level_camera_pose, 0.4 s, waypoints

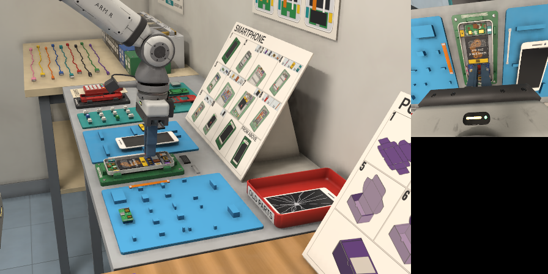R -124 444 1055, -8 100 -3, -32 0 95, 7. Base. Camera 492, 0 37 93, 100 0 0
R469611514492600497468500595007 B500500500

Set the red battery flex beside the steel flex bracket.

R484607521491600497468500595004
